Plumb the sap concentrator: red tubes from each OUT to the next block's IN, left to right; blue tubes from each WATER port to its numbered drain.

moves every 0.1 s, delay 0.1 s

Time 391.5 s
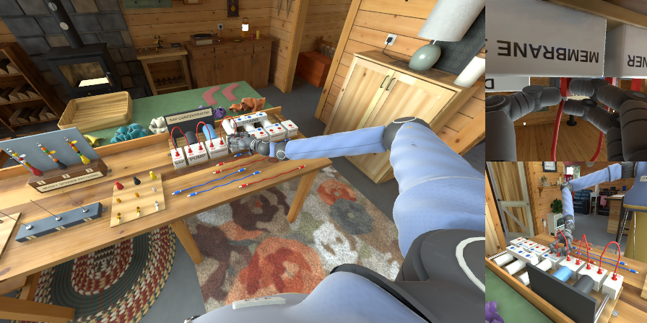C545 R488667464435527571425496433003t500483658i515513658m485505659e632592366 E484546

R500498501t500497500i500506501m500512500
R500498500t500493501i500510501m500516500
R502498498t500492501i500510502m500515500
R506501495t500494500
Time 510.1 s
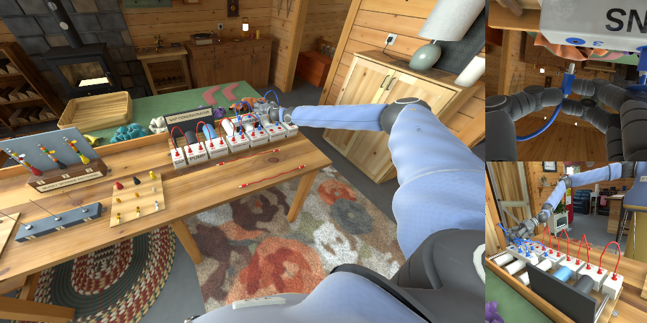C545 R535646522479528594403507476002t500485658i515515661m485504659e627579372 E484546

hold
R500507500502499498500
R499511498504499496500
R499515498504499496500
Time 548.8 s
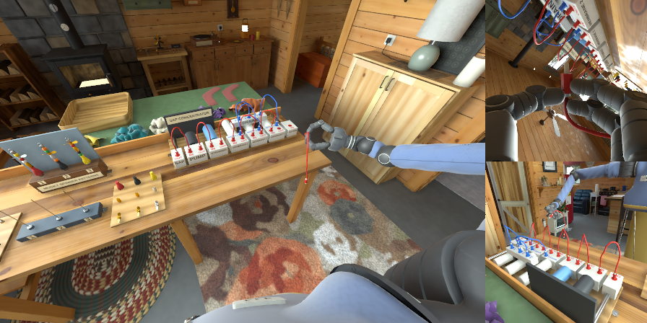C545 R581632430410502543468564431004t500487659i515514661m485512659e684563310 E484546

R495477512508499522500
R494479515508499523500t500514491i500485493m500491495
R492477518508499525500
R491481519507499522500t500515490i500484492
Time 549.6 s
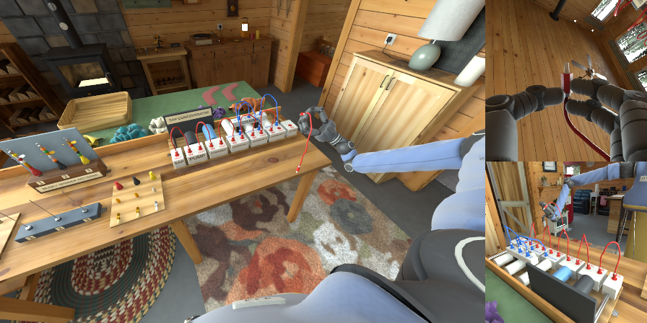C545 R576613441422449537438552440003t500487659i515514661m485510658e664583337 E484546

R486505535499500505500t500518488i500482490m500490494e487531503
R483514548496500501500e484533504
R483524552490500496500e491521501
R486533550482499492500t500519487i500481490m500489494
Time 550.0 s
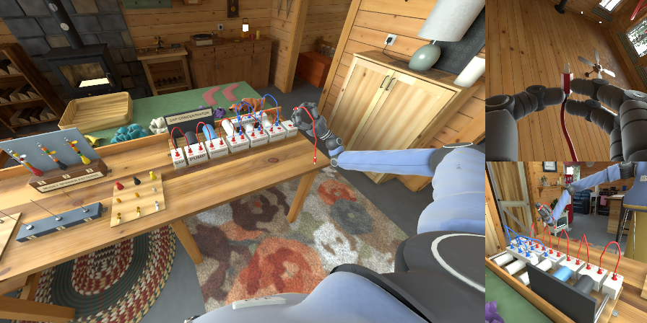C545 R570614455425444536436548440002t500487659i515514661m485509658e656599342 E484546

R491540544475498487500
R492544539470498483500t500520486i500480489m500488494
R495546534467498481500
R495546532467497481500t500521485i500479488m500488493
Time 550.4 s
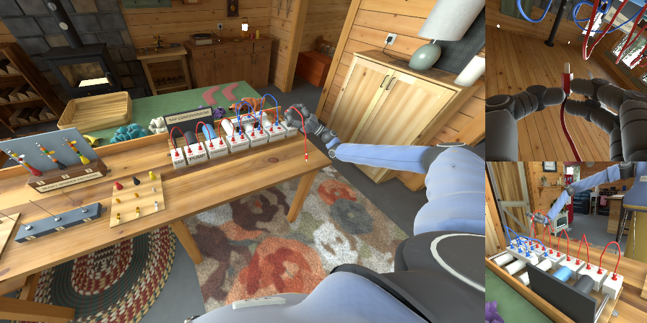C545 R565629473417469547445535424002t500487660i515514661m485509658e655597343 E484546

R496545531468497481500
R496541532471497482500t500522483i500478487m500487492e492460520
R498533528477498485500
R498524523483499489500
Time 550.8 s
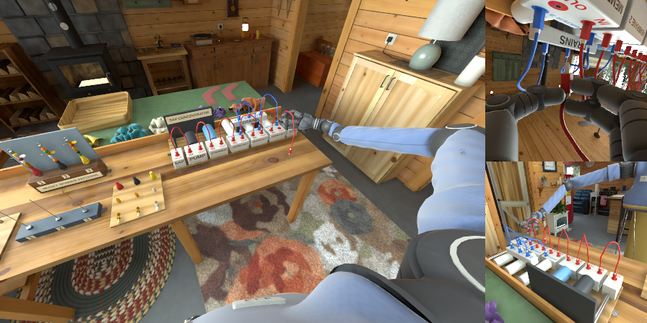C545 R562649487412511546455510411001t500487660i515514662m485509658e653585350 E484546

R500516516489500493500
R500508510495500496500
R501504505t500521484
R500501503499500499500t500520486i500480489m500489494
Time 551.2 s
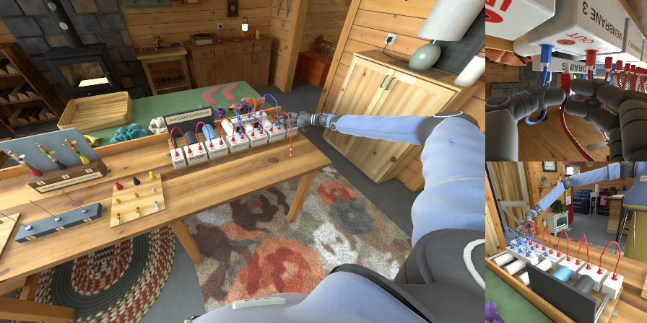C545 R562656493413527542456499410001t500487660i515514662m485509658e647581356 E484546

Rt500516489i500482491m500492496
Rt500513491i500485493m500494497
Rt500512492i500486493m500495497
hold
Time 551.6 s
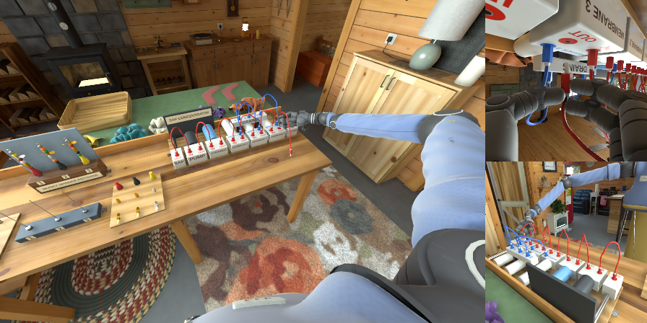C545 R562656493413528542456499410002t500487660i515514662m485509659e647580356 E484546

R501504501
hold
R500504502
hold
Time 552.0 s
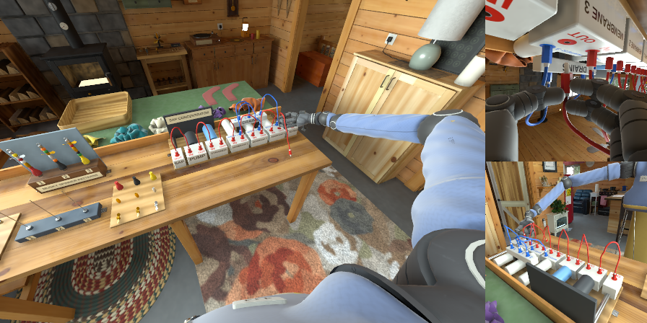C545 R562656493413528542456499410002t500487660i515514662m485510659e647580356 E484546

hold
hold
hold
R502504501500501503500
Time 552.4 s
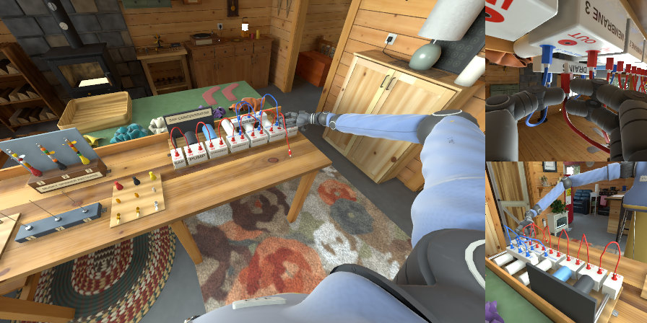C545 R561656493413528542456499410002t500487660i515514662m485510659e646580356 E484546

R504507501500501507500
R505510502500501509500t500513491i500486493m500493496
R505513502500501510500
R504514502500500507500t500516489i500484491m500491495
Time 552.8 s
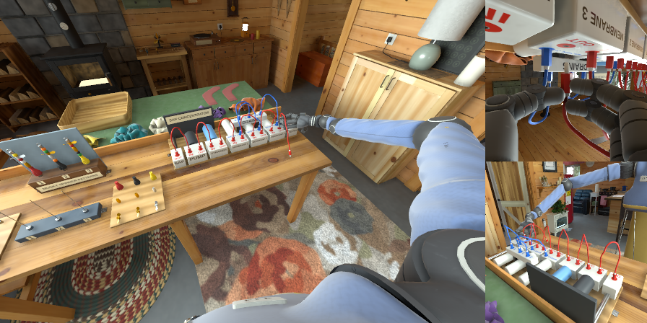C545 R563657493412521543456496410002t500487660i515514662m485510659e646586356 E484546

R502515501500500503500t500513491i500486492m500493496
R500512502i500486493
R500511500t500512492m500494497
R501507501
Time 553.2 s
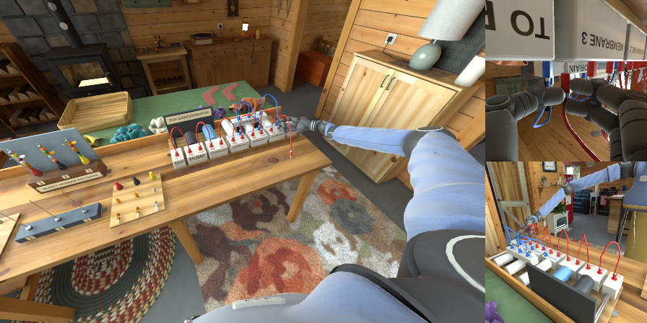C545 R563662493411516543456493411002t500487660i515514662m485510659e643594355 E484546

R502506501
Rt500515490i500485492m500492496
Rt500517489i500483491m500490495
Rt500519486i500482489m500489493
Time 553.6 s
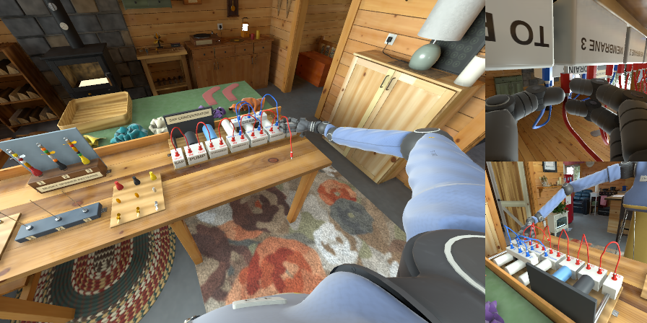C545 R563663493411515543456494411002t500487660i515513662m485510659e643595356 E484546

Rt500521485i500480488m500487493
R501506501t500523483i500478487m500486492
Rt500524482i500477486m500485491
hold
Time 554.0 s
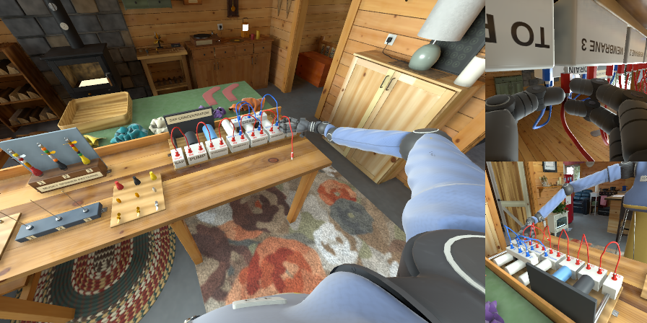C545 R564663494411515543456494411001t500487660i515514662m485508658e642595356 E484546

R501507501
R501509501
R501511501
R501514501
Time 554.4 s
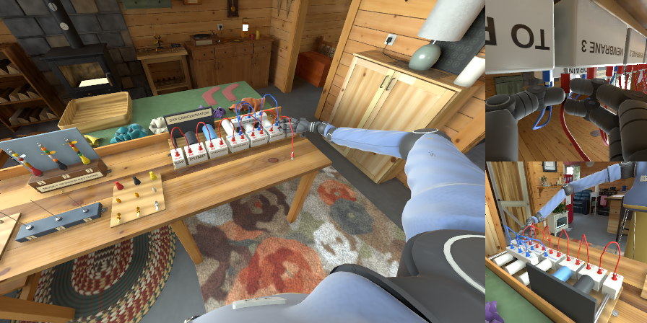C545 R564663494411515543456494411001t500487660i515514662m485508658e642596356 E484546

R501514502
R501515502
R501517501
R501520501
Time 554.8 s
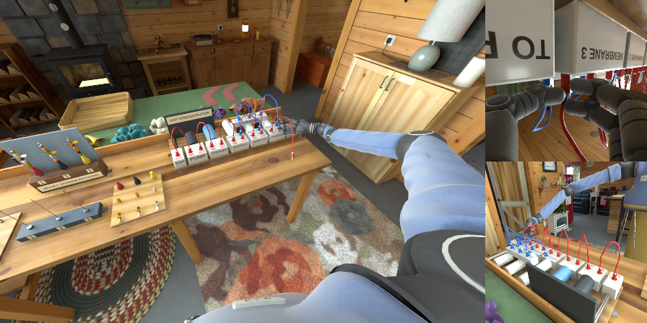C545 R564665495411515543456495411001t500487660i515514662m485508658e641598358 E484546

hold
hold
hold
R501509501
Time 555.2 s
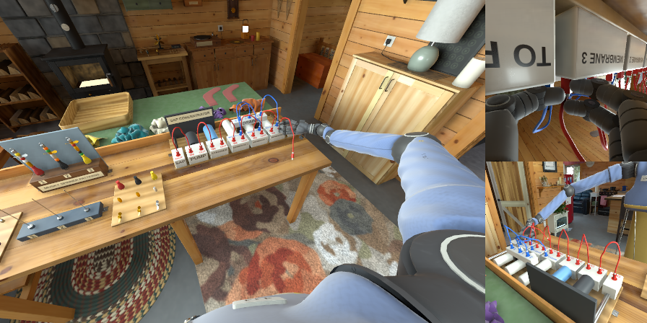C545 R564666496411515543456495411001t500487660i515514662m485508658e640600359 E484546

R501502501
R501500502
hold
R501499500
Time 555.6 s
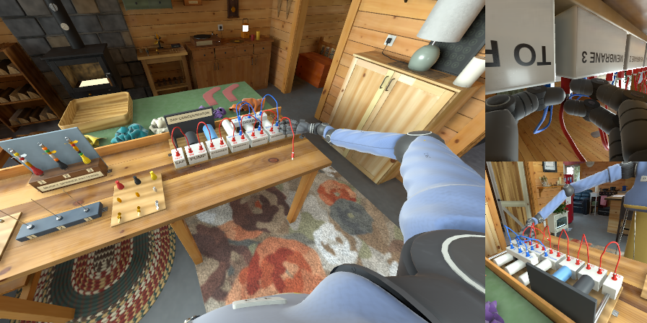C545 R564666495411516543456493411001t500488660i515514662m485508658e641598357 E484546

hold
hold
Rt500523483i500477486m500487492
hold
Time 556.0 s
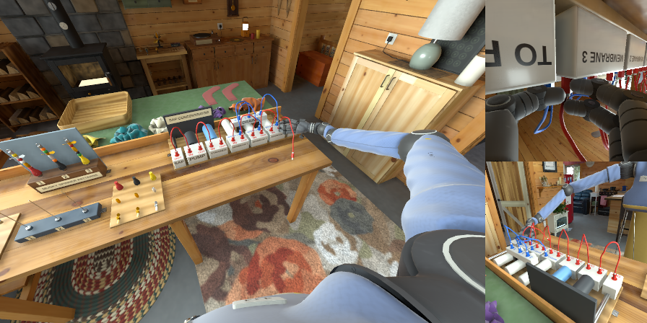C545 R563666493411516543456493411001t500487661i515514663m485508658e641597355 E484546

R501500501t500520484i500479487m500489493
R501501501t500508492i500491492m500499497
R501502501t500494497i500504497m500510501
Rt500489499i500509498m500514502
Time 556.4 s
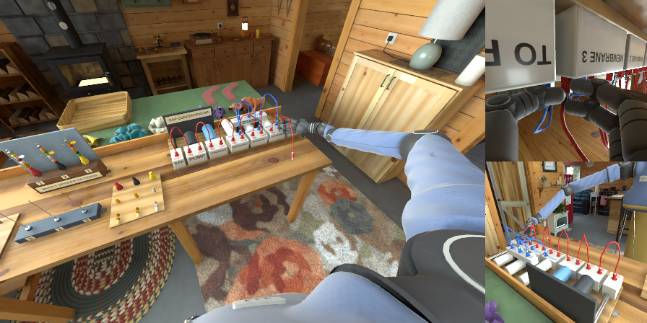C546 R563666492411515543456493411002t500487661i515514662m485509659e642596354 E484546

R504502500t500488500i500510499m500513502
R507503499t500492500i500507500
R513503496t500498500i500502500m500503500
R522501493
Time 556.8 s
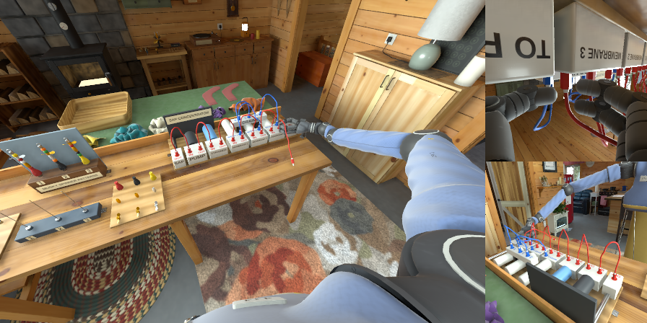C545 R564665493411515543456494411025t500475659i515523660m485523660e643596355 E484546

R532500488t500501500m500499500
R539500484e526486481
R542501477499501499500e533479475
R539501469496504496500e542466468
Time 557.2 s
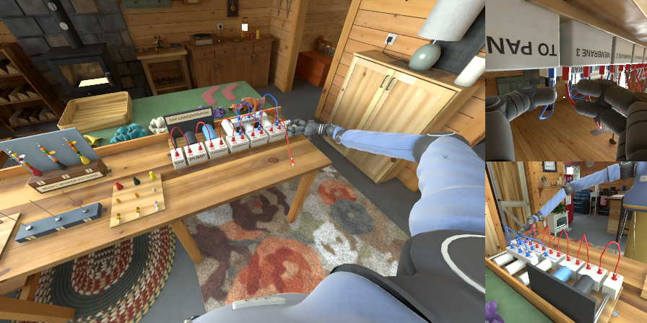C545 R577664487411516543455494411024t500476659i515523660m485523660e650594349 E484546

R529501463494507493500e548456460
R513500460492509489500e547455455
R501501458489511486500
R493501455487513483500
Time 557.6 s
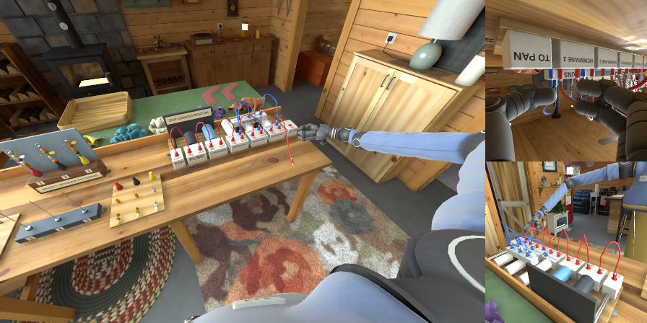C545 R588664471418527550446492416024t500476659i515523660m485523660e666579333 E484546

R486503452485515481500
R482504451484516480500
R482505453484516480500
R484507459485514481500
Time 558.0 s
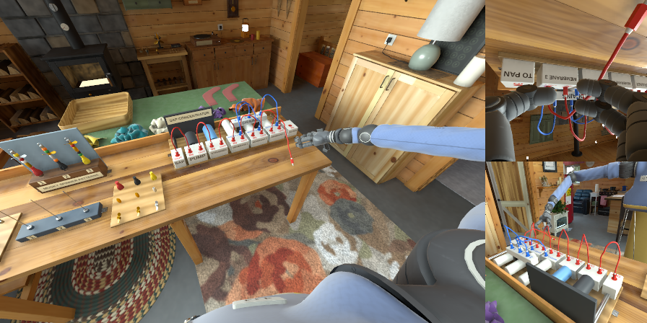C545 R584664452442556558426493433024t500476659i515523660m485523660e679566320 E484546

R486509470488512484500
R490510482491509489500
R493510493494505494500
R496507501
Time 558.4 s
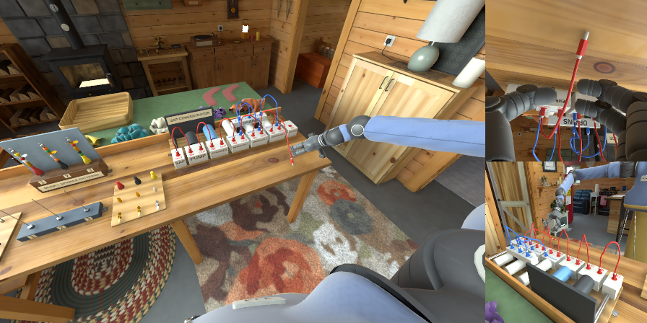C545 R579666438467576556414501448024t500476659i515523660m485523660e680564321 E484546

hold
R499502502499500500500
hold
hold
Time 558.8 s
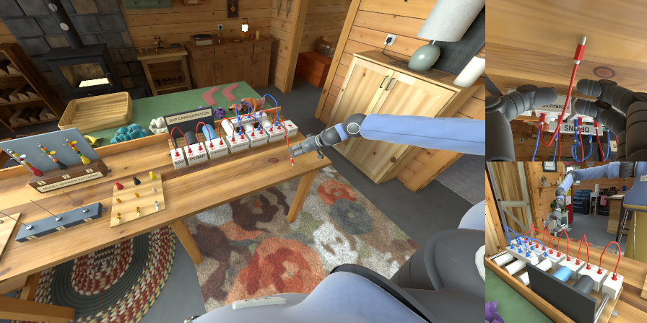C545 R577668436470578554414502450024t500476659i515523660m485523660e678564322 E484546

R500501501
hold
R501501502
hold
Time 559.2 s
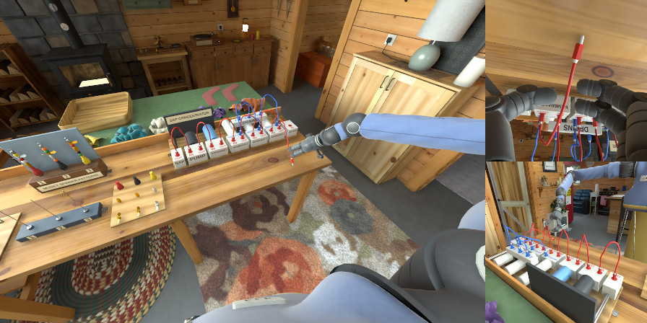C545 R577667436470578554414502450024t500476659i515523660m485523660e678564323 E484546

hold
hold
hold
R499508500498502501500
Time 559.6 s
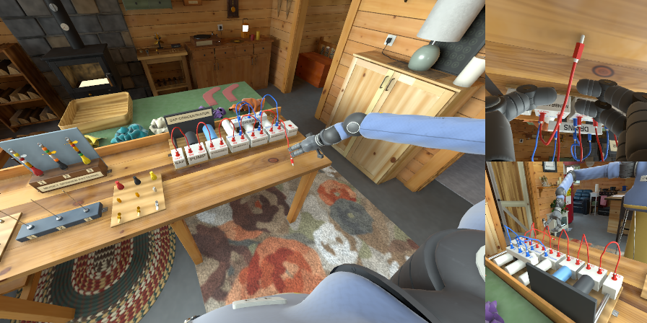C545 R577667437470578554414502450024t500476659i515523660m485523660e678564323 E484546

R498514498497504502500
R496524496494506504500
R495531495492508505500e495501508
R494531498492507505500
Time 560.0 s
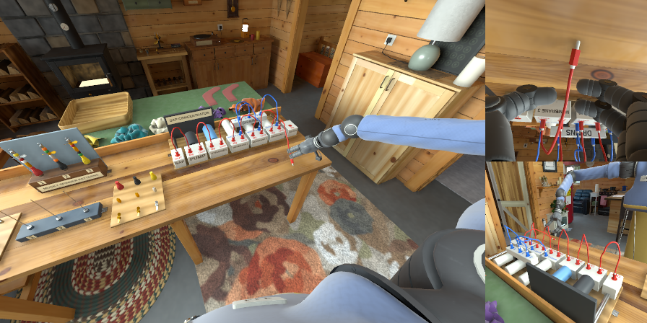C545 R576672436470580552411496454024t500476659i515523660m485523660e676566325 E484546

R495525501495506503500
R497520503497503501500
R498515505t500504500i500496500m500496500
R498510505i500495500m500495500
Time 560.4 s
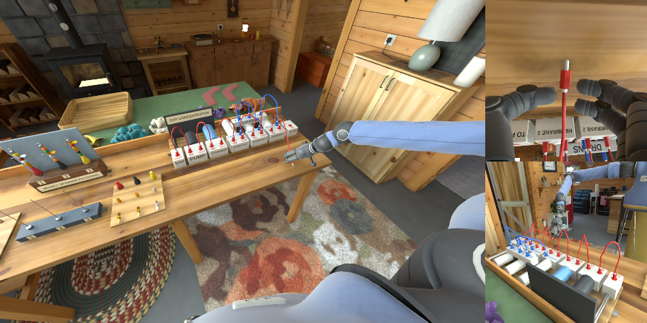C545 R574682435470583548408489463024t500476659i515523660m485523660e673568330 E484546

R498506504t500504500i500495500m500495500
Rt500503500i500495500m500495500
Rt500503500i500495500m500495500
Rt500503500i500495500m500495500
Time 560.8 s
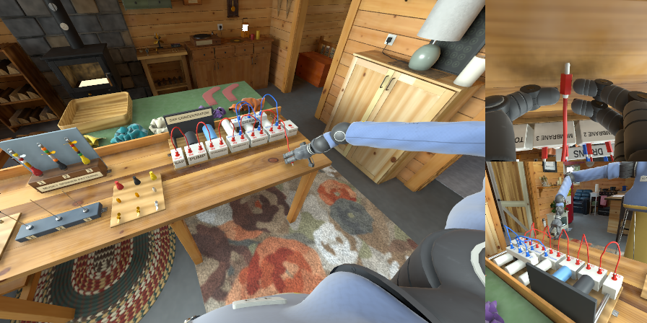C545 R573685436470583548408489462014t500480659i515517660m485517660e672569331 E484546

Rt500504500i500498500m500495500
Rt500499500i500501500m500495500
Rm500494499
Rt500498499m500494499
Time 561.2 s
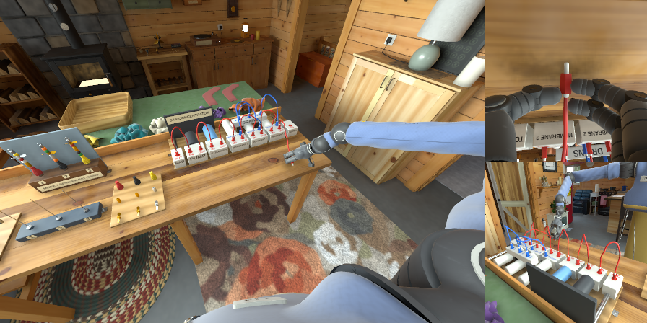C545 R573685436470583548408489462009t500482659i515515661m485513661e672569332 E484546

Rm500494499
Rm500495500
Rm500495500
Rt500508497i500494497m500496497
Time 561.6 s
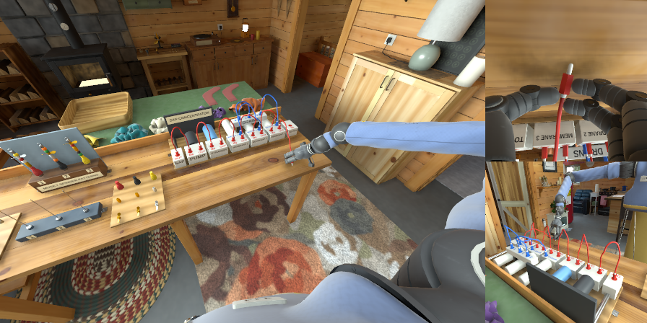C545 R573685436470583548408489462009t500480659i515516661m485507660e672569332 E484546

Rt500513494i500490495m500493495
hold
Rt500511495
Ri500490496m500493496
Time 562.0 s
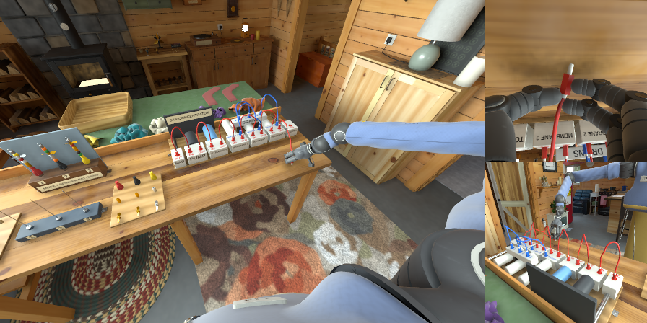C545 R573685436470583548408489462004t500483658i515515660m485505660e672569332 E484546

Rt500512494i500489495m500492495
R501500502m500491495
R501496504500500501500t500512493i500488494
R502490511502499501500t500513493m500490494
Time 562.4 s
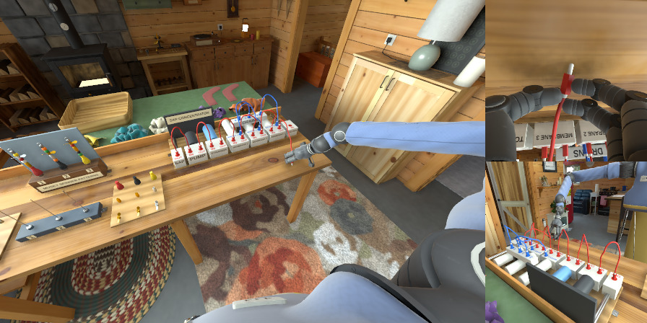C545 R573684436470583548408489462004t500484658i515515661m485505660e672569332 E484546

R504486519505498502500i500487494
R507481531509495504500
R511479541513493505500t500515491i500486492m500488493
R514478550517492506500t500516490i500485491m500487492
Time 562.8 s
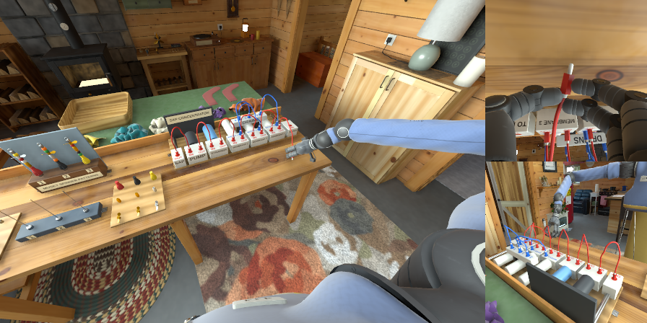C545 R575677444466578553410489458004t500484658i515515661m485505660e673568330 E484546

R516478556519491507500t500518489i500483490m500486491e504499494
R518479559520491508500t500520487i500481489m500484490e500500500
R517479560521491508500t500521486i500480488m500483489
R516480559520491507500
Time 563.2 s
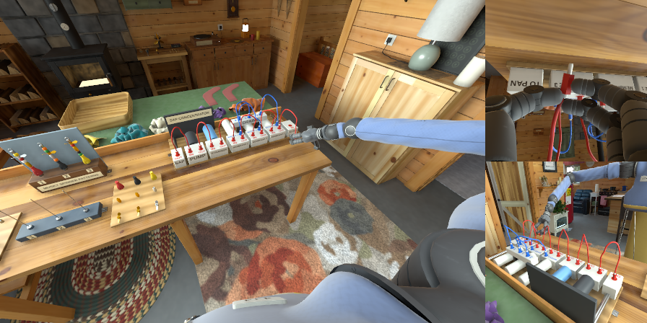C545 R581666467452559565417493445003t500485658i515515661m485505659e673569331 E484546

R515481557520491507500
R508486553517492506500
R501492547513495505500
R493497537509497504500
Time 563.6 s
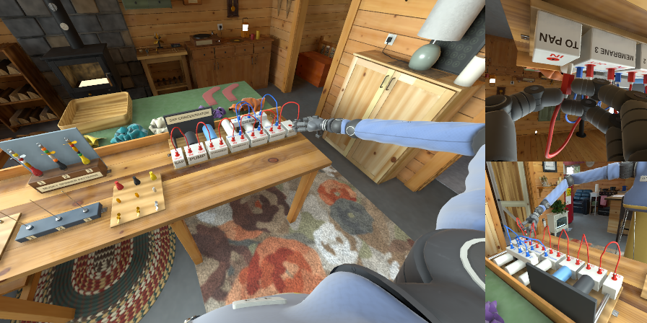C545 R586657490438536570426503433002t500485658i515515661m485504659e665576338 E484546

R490502526505499502500e485507516
R491503516503500501500e491501510
R494502509
R498502504
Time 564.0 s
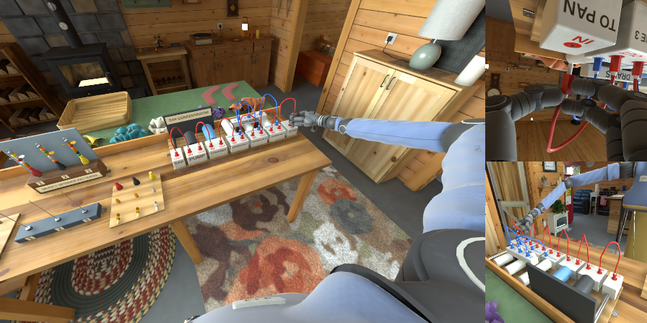C545 R582656501435528570428506431002t500485658i515515661m485504659e657581346 E484546

hold
hold
hold
hold
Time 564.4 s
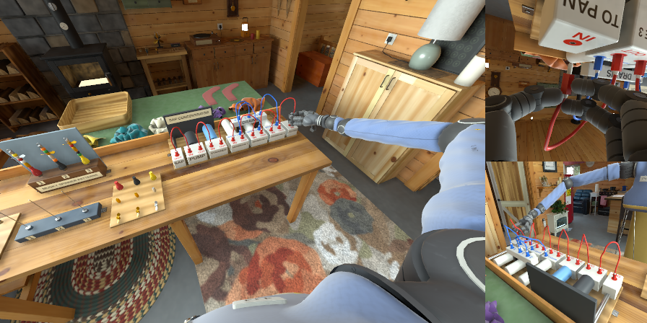C545 R582655502435527571428506431002t500485658i515515661m485504659e656581347 E484546

hold
R501504503
R501505503
R501504502
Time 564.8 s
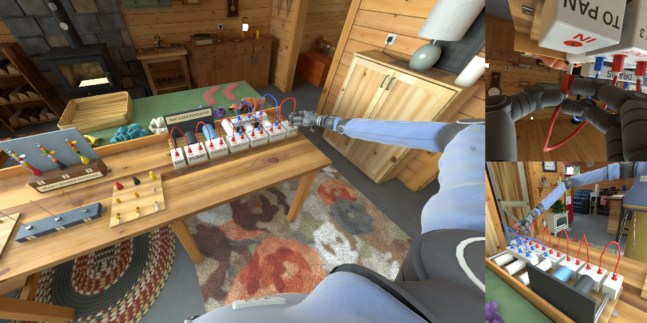C545 R582656502435527571428506431002t500485658i515515661m485503659e656581347 E484546

hold
hold
hold
hold
hold
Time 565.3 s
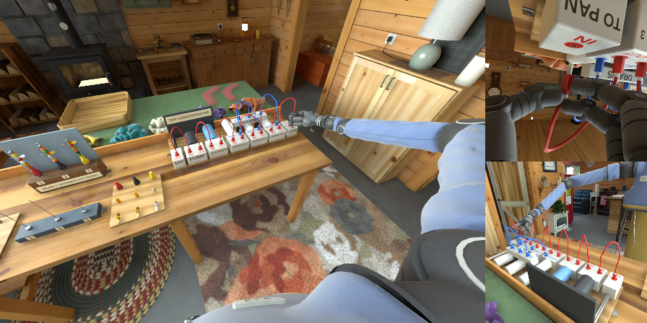C545 R582656502435527571428506431002t500485658i515515661m485503659e656581347 E484546

hold
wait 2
R500506501502500499500
R500509500504499498500
R500513499504499498500
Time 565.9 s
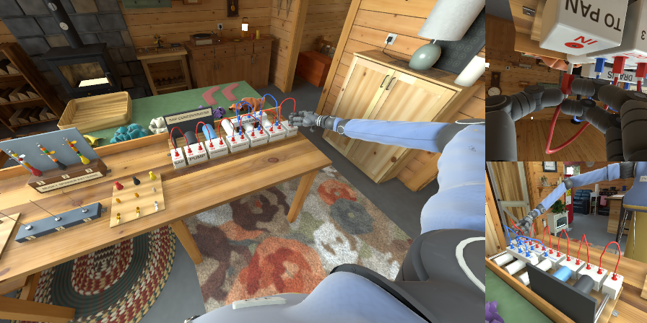C545 R582657502435527571428508431001t500485658i515515661m485503659e656582347 E484546

R500515500503499499500
R500515500502499499500
R500513502
R501511502
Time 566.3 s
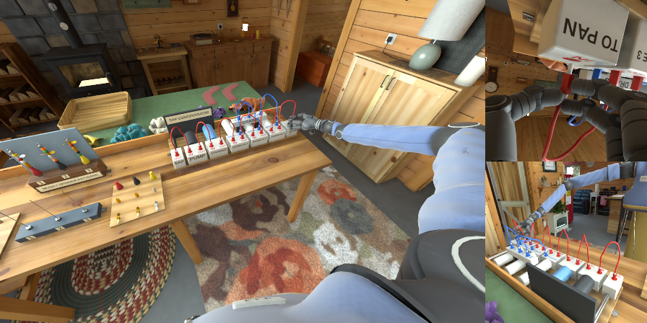C545 R581661502435525571429513431001t500485658i515515661m485503659e654585348 E484546

R500508501
R501506501i500479488
hold
hold
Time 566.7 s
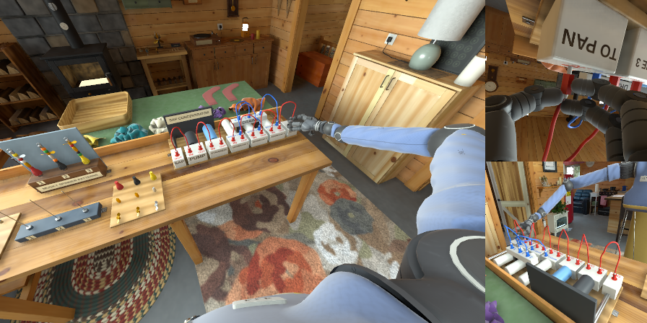C545 R582663502435525571429513431001t500485658i515515661m485503658e653586349 E484546

R501508501
R501510501499501501500
R501512502498501502500
R501512502498501502500
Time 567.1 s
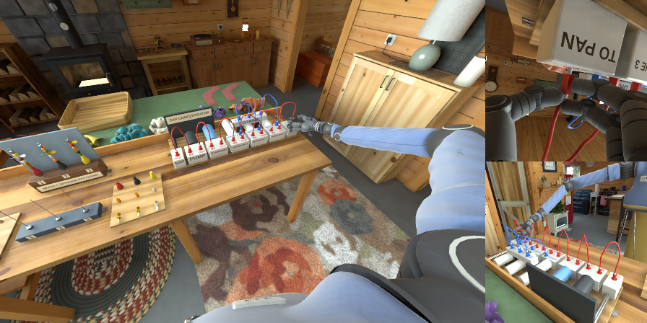C545 R582664502435525572429513431001t500485658i515515661m485503658e653587349 E484546

R501514501497501502500
R501517501497501502500
R500519501497500502500t500521487
R500520501497500502500
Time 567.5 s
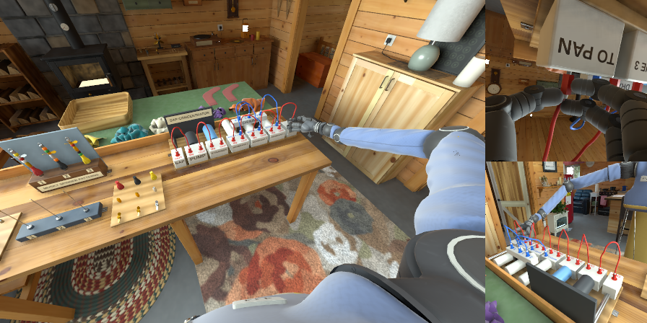C545 R582665504435525572428509432001t500485657i515515661m485503658e653589351 E484546

R500517501
hold
hold
R501509501
